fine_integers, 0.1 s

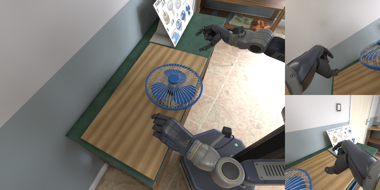R 380 -240 236, 73 24 -65, 53 -79 30, 45, tips 15 5 125, 15 88 125, 6 43 74, -10 41 65, -21 39 59. L 373 218 235, 74 -19 -64, -64 8 -77, 29, tips 15 -16 124, 15 -77 125, 6 -44 74, -10 -40 66, -21 -39 59. Base. Camera 270 417 757, 34 -44 -83, -87 -48 -10
37961,-23989,23640,26315,9978,13026,4533,1537,520,12450,1538,8795,12513,621,4310,7394,-974,4094,6519,-2140,3881,5944,37254,21813,23547,-15937,18877,-9486,2910,1523,-1621,12432,1513,-7695,12549,650,-4368,7386,-974,-4031,6606,-2140,-3884,5928,0,0,0

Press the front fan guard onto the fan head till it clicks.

37776,-25200,23629,26137,9647,12971,4587,1535,530,12452,1542,8813,12513,622,4311,7404,-975,3997,6575,-2126,3881,5921,37263,21815,23539,-15948,18885,-9466,2943,1521,-1594,12438,1511,-7681,12548,651,-4367,7353,-979,-4037,6531,-2116,-3888,5933,-3,0,0
